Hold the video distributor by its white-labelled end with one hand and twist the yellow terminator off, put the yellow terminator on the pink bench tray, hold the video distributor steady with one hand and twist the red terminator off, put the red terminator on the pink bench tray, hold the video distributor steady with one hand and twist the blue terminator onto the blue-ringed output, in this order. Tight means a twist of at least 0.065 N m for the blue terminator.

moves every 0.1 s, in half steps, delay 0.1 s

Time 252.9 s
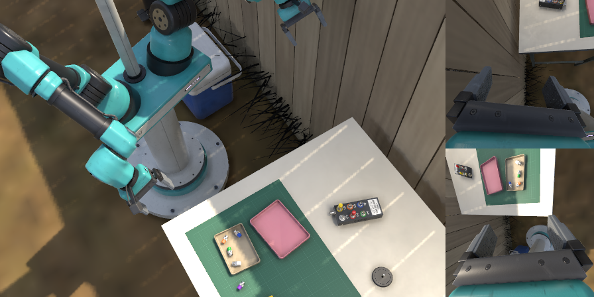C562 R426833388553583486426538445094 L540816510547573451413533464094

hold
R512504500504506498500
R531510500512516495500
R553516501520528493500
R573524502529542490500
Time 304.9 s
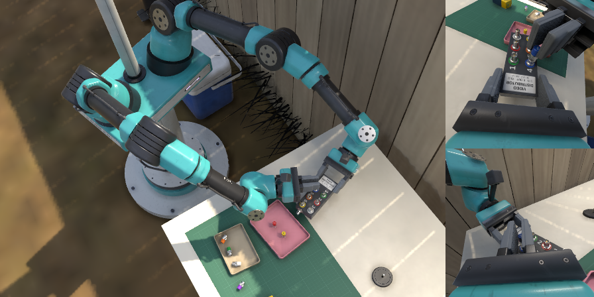C562 R542866409600501505505499400010 L548883413439543433426500567060

hold
hold
hold
hold
R497496501
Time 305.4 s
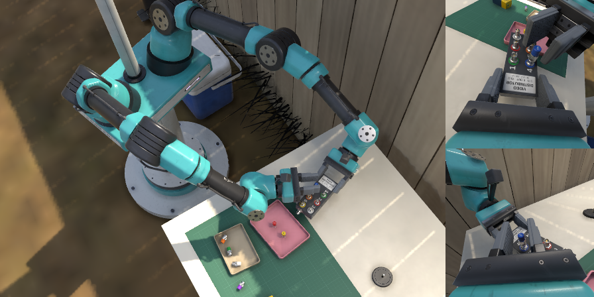C562 R542866409600501505505499400028 L548883413439543433426500567060

R493488500
R493484500491494499500
R493482503474482496500
R494486506456470492500
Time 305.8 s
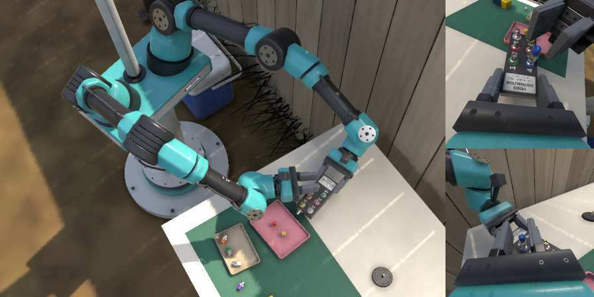C562 R541864410600501509509493401028 L548883413439543433426500567060

R496488507442460489500
R498494508436456485500
R498494508433454483500
R499496509433454483500
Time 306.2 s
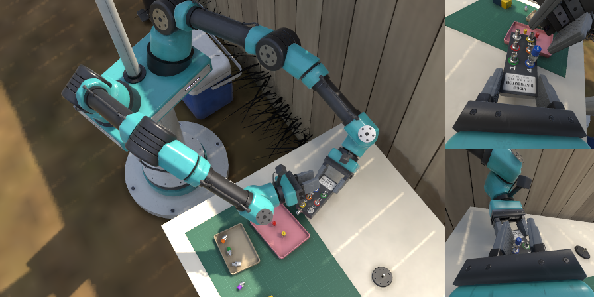C562 R540861411593501537533451420028 L548883413439543433426500567060

R500498507435454484500
R499500506436454485500
R500502504438452484500
R500502504438452484500
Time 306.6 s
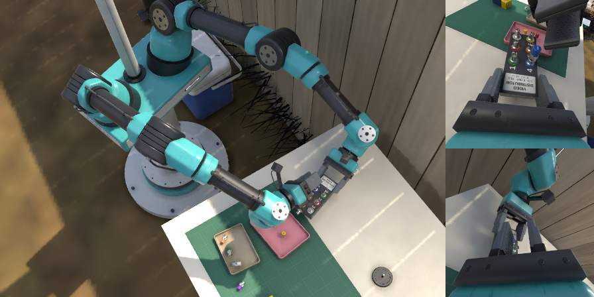C562 R539861412576516563545417468028 L548883413439543433426500567060

R500504504436452483500
R499502502438450484500 L500498500
R501504503438448487500
R500506500438448487500
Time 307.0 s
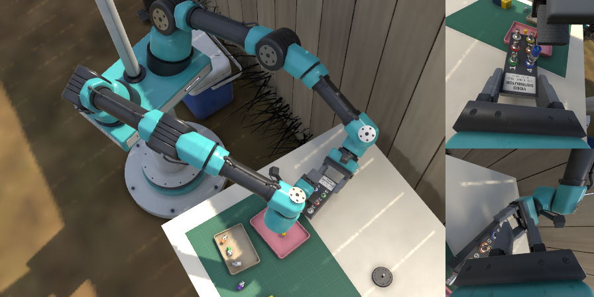C562 R539861413553541574534410526028 L548882413439543433426500567060

R502506501438446487500
R501506498441446490500
R501506498439444494500
R502508497438444495500
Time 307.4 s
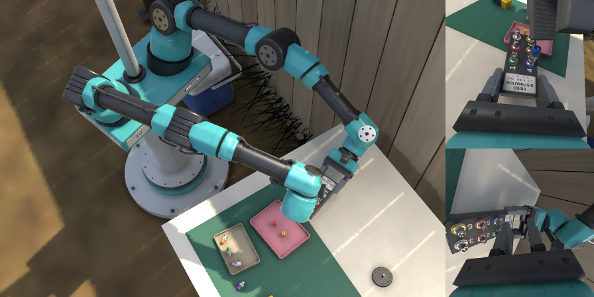C562 R539863412529570565506431572028 L548883413439543433426500567060

R503506495438444498500
R504506493439446501500
R506506494437446504500
R505504491440450506500
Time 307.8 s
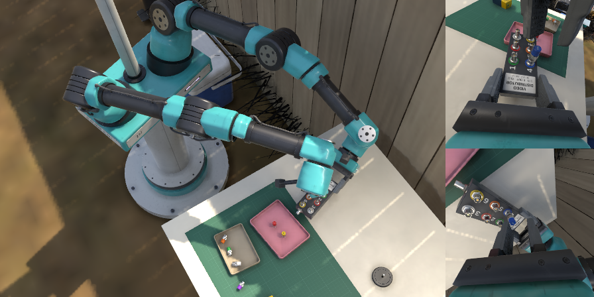C562 R540864411509594534471470591028 L548883413439543433426500567060

R504506493449460507500
R503508495464472506500
R501508498479484504500
R500510500490492501500
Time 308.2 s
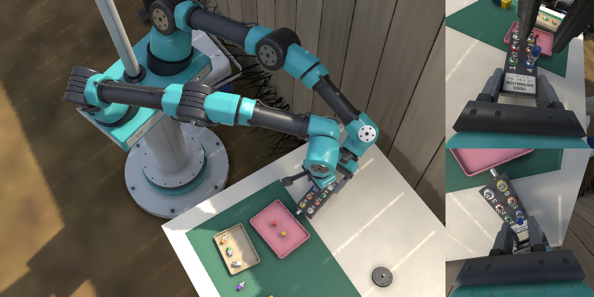C562 R540865409500600503448498585028 L548883413439543433426500567060

R500504500496496500500
hold
hold
hold
R501506503498500499500
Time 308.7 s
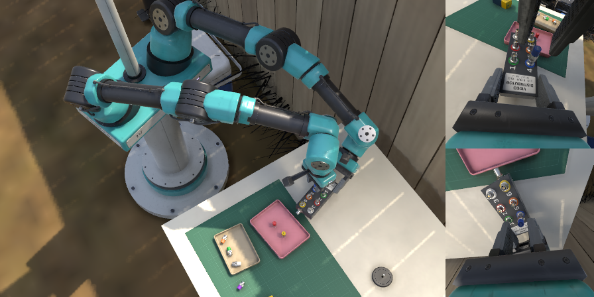C562 R540866409500600499446500584028 L548882413439543433426500567060

R500512504496500495500
R500518504496500495500
R499520502498502496500
R500520500
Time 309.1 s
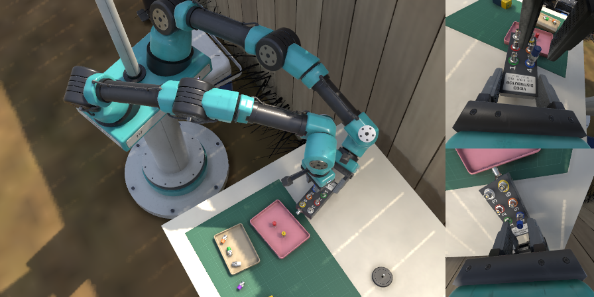C562 R540868410502600497446503584028 L548882413439543433426500567060

R500516500499500497500
R502514501
R500508500
hold
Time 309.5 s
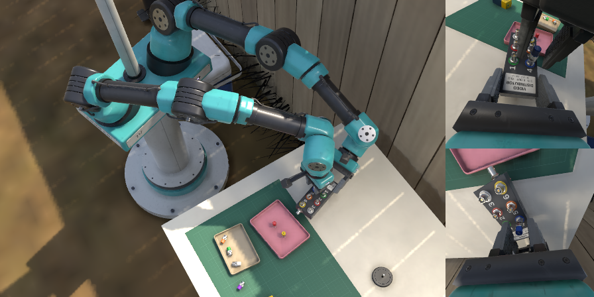C562 R540872410504600497446505584028 L548882413439543433426500567060

hold
hold
R500500500500500500472
hold
hold
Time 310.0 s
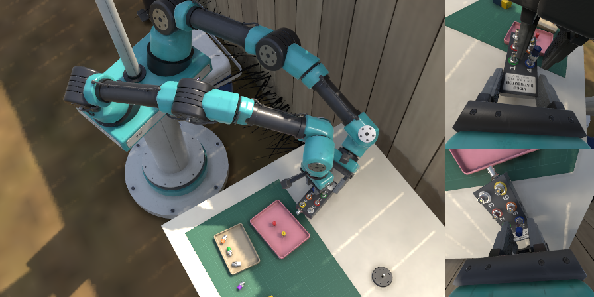C562 R540872410504600497446505584026 L548882413439543433426500567060

hold
hold
hold
R500500500501500503500
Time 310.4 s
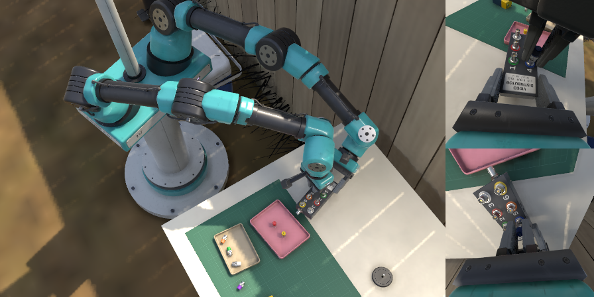C562 R540872410504600497446505584012 L548883413439543433426500567060

R501500498506500506500
R501500498506488506500
R500500500502468504500
R502500501502444501500
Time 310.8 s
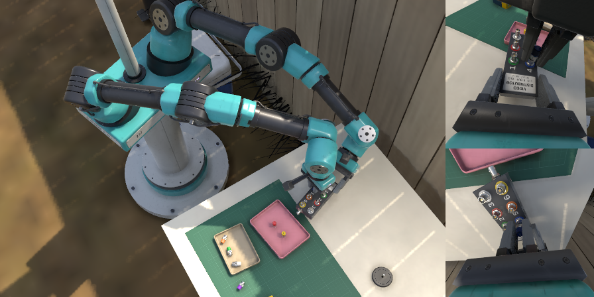C562 R540872409500600500440500580012 L548882413439543433426500567060

R502500501502426501500
R500500500500416500500
R500500500500414500500
R500500500500412500500
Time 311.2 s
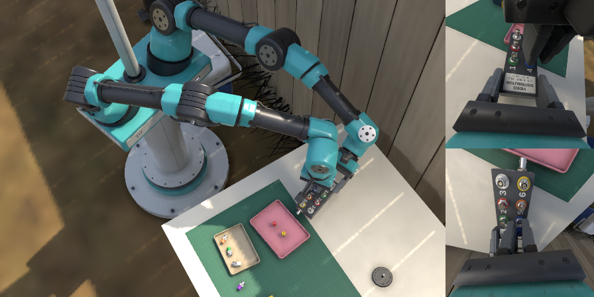C562 R540872410500600500407500536012 L548882413439542433426500567060

R500500500500414500500
R500500500503416499500
R500500500503424499500
R500500500500438500500
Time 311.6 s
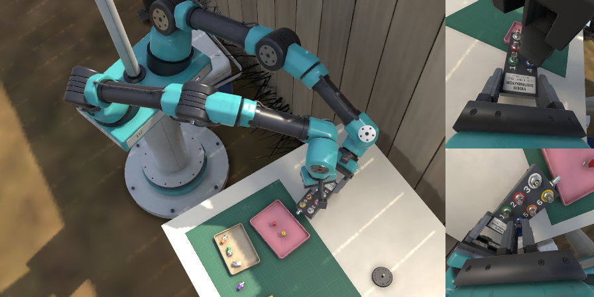C562 R540872409500600500404500473012 L548882413439542433426500567060

R502500501500454500500
R502500501500472500500
hold
R500500500500498500500
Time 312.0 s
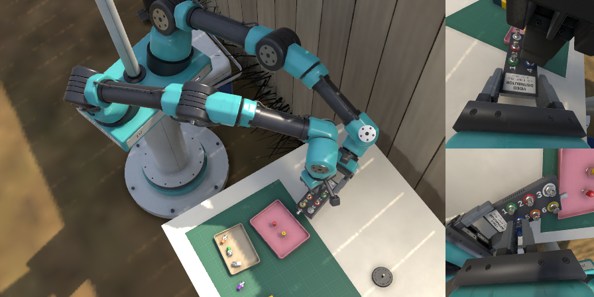C562 R541872410500600499416499446012 L548882413439542433426500567060

hold
hold
R500500500500500500511
hold
hold
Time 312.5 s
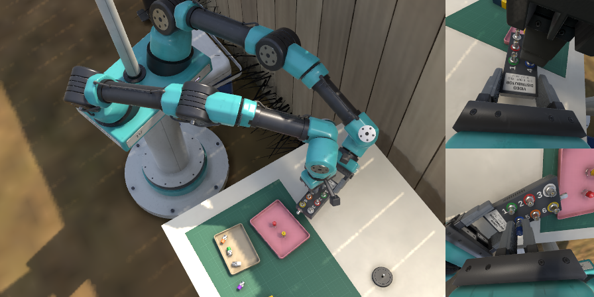C562 R541872410500600499416499446019 L548882413439542433426500567060

hold
R500502500
R500504500
R500506500
R500506500
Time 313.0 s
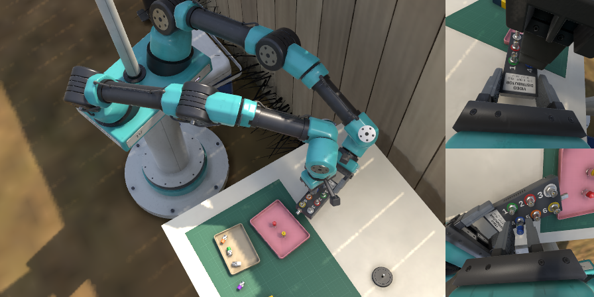C562 R541873410500600500416499446023 L548883413439543433426500567060

hold
hold
hold
R500500500501500498493
hold
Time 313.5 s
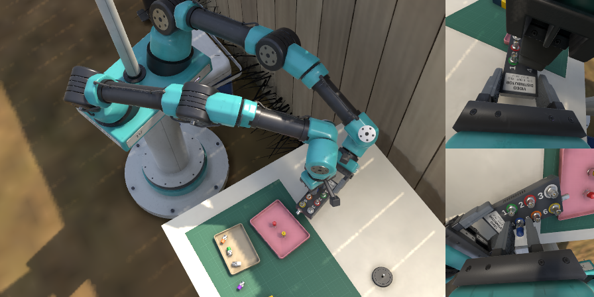C562 R541873410499600500416499446023 L548882413439543433426500567060

R500500500500500500500
R500500500499500502494
hold
R500500500500500500495
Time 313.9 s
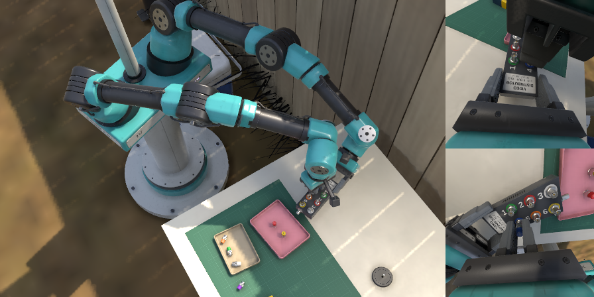C562 R540874410500600500416500446013 L548882413439543433426500567060

hold
hold
R500500500500512500500
R502500501500536500500
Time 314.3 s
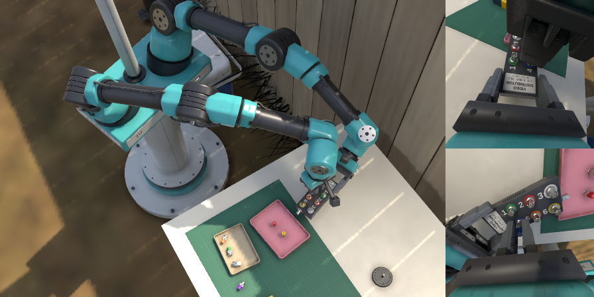C562 R540874409500600500415499447012 L548882413439542433426500567060

R502500501498562499500
R500502500498582499500
R500502500498592499500
R500500500500594500500
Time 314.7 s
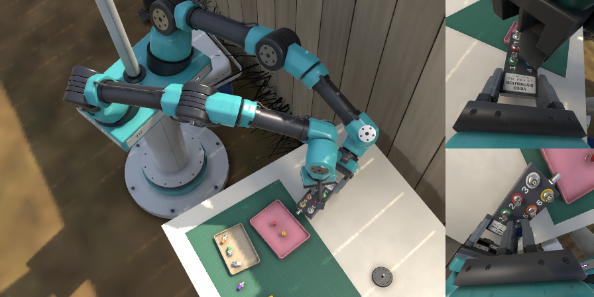C562 R541874410500600500400500494012 L548883413439542433426500567060

R500500500500594500500
R500502500497590501500
R500500500497582501500
R500500500500568500500
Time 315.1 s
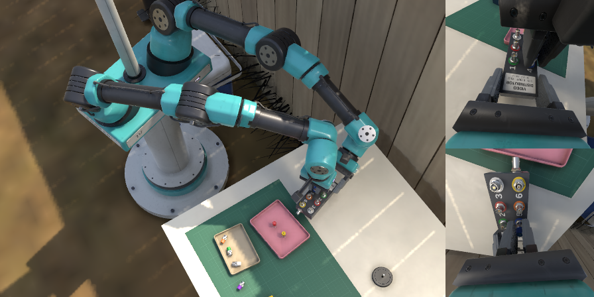C562 R541874410500600499420500559012 L548883413439542433426500567060

R500500500500554500500
R500500500500540500500
R500500500500528500500
R500500500500520500500
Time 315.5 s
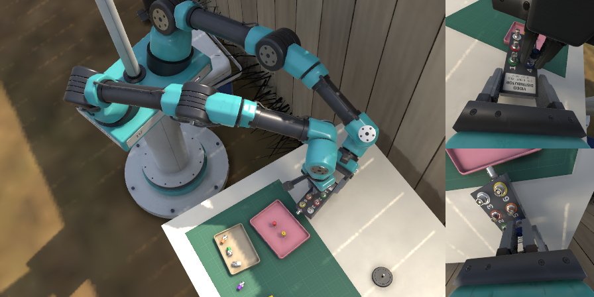C562 R541874410500600500447500585013 L548882413439542433426500568060

R500500500500514500500
hold
hold
R500500500500502500528
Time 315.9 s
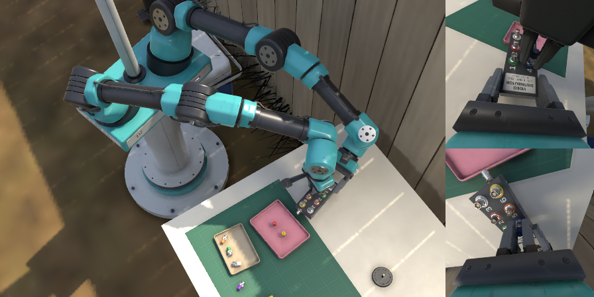C562 R541874410500600500453500588012 L548882413439542433426500568060

hold
hold
hold
hold
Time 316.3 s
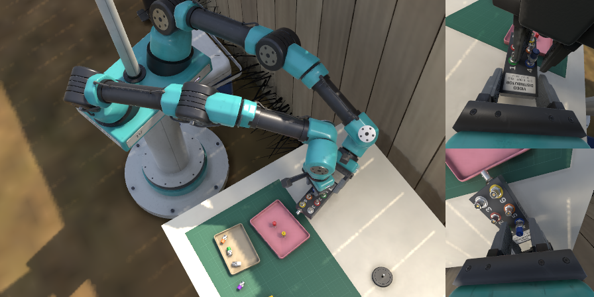C562 R541874410500600500454500589037 L548883413439543433426500567060

hold
R500498500
R500486500
R498472499
R491458499497500498500
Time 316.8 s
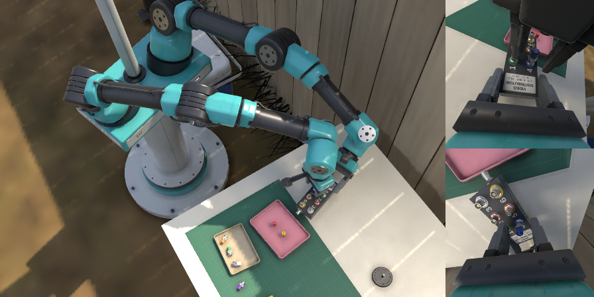C562 R540873410500600500454500589040 L548882413439543433426500567060

R481452500493500496500
R471454501491502492500 L507500504499496502500
R462464501492504490500 L514502508499492502500
R457468502490502489500 L521502512497486501500
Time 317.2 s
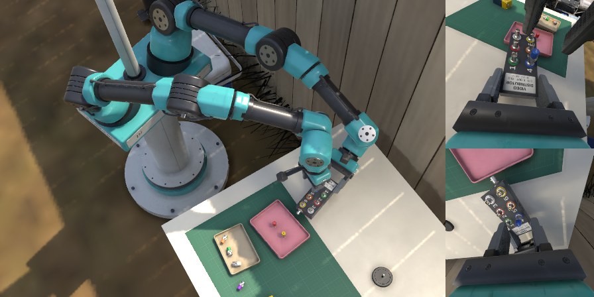C562 R537863410503600495455506589040 L548883413440542432425500567060

R452472502488500488500 L526504515497482501500
R449472504489500484500 L531506518499476502500
R444472504490500482500 L533506519499474502500
R441470505492498482500 L533508519500472500500
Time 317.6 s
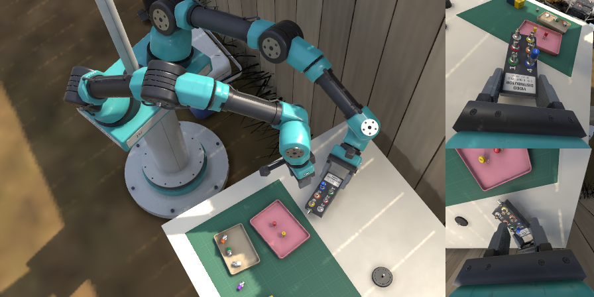C562 R527857410513598487457517589040 L554884416449542424417500556060

R440470504494496483500 L531512518500474500500
R447474503497496486500 L526514515500478500500
R457480502499496490500 L519516511502484501500
R468484502500498493500 L509514505
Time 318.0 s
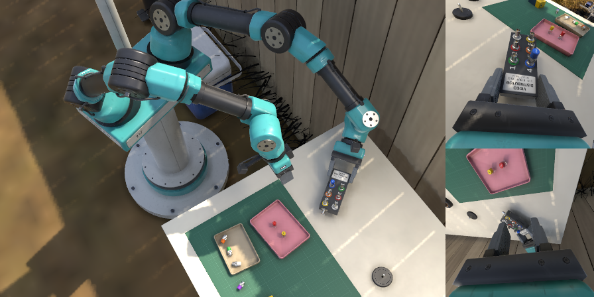C562 R514851411526595483458527587040 L560887420465542416408500539060

R477490503500500496500 L503510502
R489496503 L502506501
R497498501
hold
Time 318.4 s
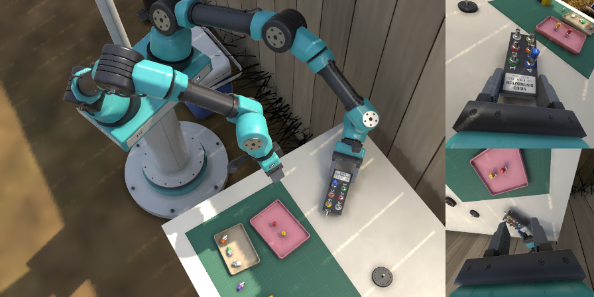C562 R509849411530594483458529586040 L561889421467543416407499536060

hold
L500500500
L500504500
L500506500
L500508500
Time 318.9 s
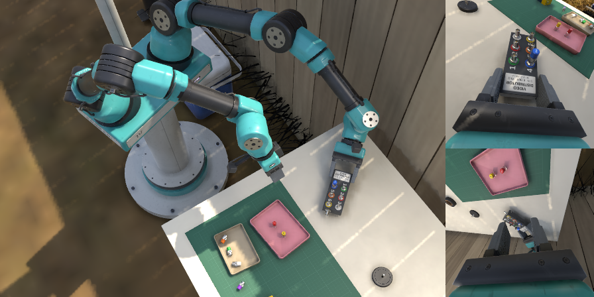C562 R509849411530594483458528586040 L561890421467543416407499536060

L500508500
L500508500
L500506500
L500504500
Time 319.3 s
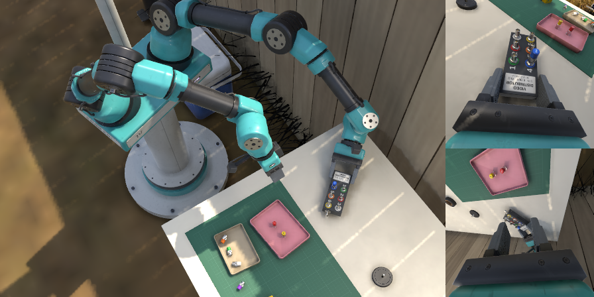C562 R509849411530594483458528586040 L561892421467543416407499536060

L500504500
L500504500
L500504500
L500504500
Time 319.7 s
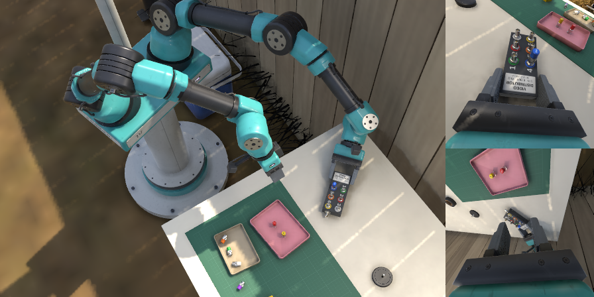C562 R509849411530594483458528586040 L561893420467543416407499536060

L500506500
L500500500
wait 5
L500500500500500500520
hold
hold
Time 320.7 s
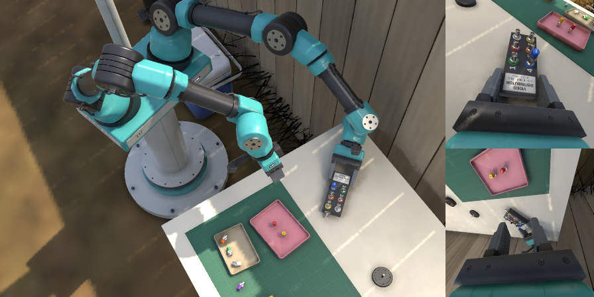C562 R509849411530594483458528586040 L561893420468543416407499536065

hold
hold
L509500501
L519498500498498499500
